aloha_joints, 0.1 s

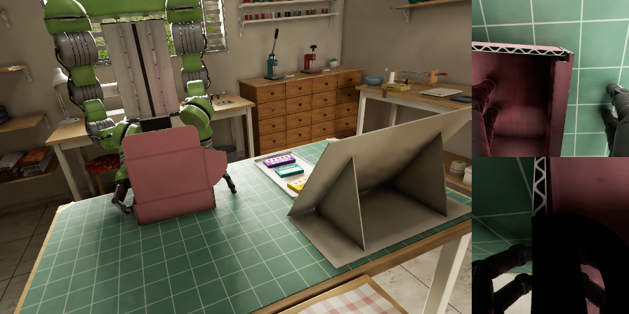R joints -26 -23 33 96 139 75 97, 531 -59 25, 73 2 -69, -2 100 1, 5, tips 18 -9 127, 18 12 126, -18 12 130, -18 -9 128. L joints -7 -13 59 63 128 137 47, 484 149 14, 1 0 -100, -4 100 -1, 126, tips 18 74 147, 18 -74 146, -18 -74 146, -18 74 146. Torso joints 735. Base. Camera 1206 88 453, -89 19 -41, 25 96 -9
[-0.116, -0.235, 1.023, 1.095, 2.242, 2.391, 0.824, 1.00, 0.018, 0.074, 0.147, 0.018, -0.074, 0.146, -0.018, -0.074, 0.146, -0.018, 0.074, 0.146, -0.458, -0.406, 0.584, 1.671, 2.430, 1.310, 1.685, 0.04, 0.018, -0.009, 0.127, 0.018, 0.012, 0.126, -0.018, 0.012, 0.130, -0.018, -0.009, 0.128, 0.735, 0.000, 0.000, 0.000]

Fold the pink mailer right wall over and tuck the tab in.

[-0.153, -0.230, 0.999, 1.075, 2.186, 2.357, 0.851, 0.92, 0.018, 0.074, 0.147, 0.018, -0.040, 0.153, -0.018, -0.069, 0.148, -0.018, 0.075, 0.146, -0.475, -0.419, 0.507, 1.657, 2.385, 1.119, 1.852, 0.00, 0.018, -0.001, 0.122, 0.018, 0.000, 0.120, -0.018, -0.006, 0.118, -0.018, 0.005, 0.119, 0.733, 0.000, 0.000, 0.000]
